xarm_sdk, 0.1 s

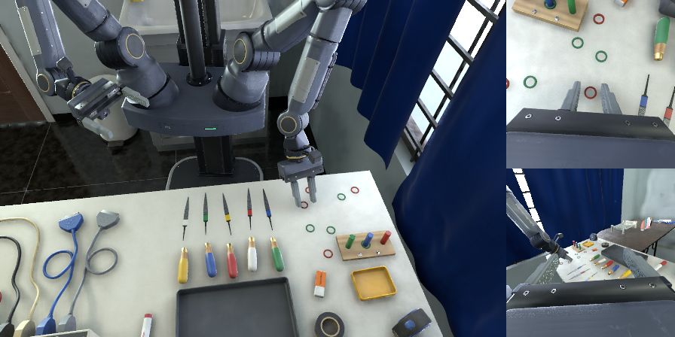R 388 -90 1080, 48 88 -7, 88 -48 -2, 110. L 429 350 828, 52 21 -83, 38 -93 0, 34. Camera 980 223 1616, -64 -2 -77, -4 100 0
right.set_servo_cartesian([387.5, -89.5, 1080.4, -161.3, -85.7, 42.7])
right.set_gripper_position(850)
left.set_servo_cartesian([428.9, 349.9, 827.7, -179.8, -33.8, 22.0])
left.set_gripper_position(261)

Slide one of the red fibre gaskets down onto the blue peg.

right.set_servo_cartesian([387.9, -89.2, 1080.3, -161.6, -85.7, 43.0])
left.set_servo_cartesian([429.8, 350.1, 818.9, -179.9, -33.9, 22.0])
left.set_gripper_position(218)
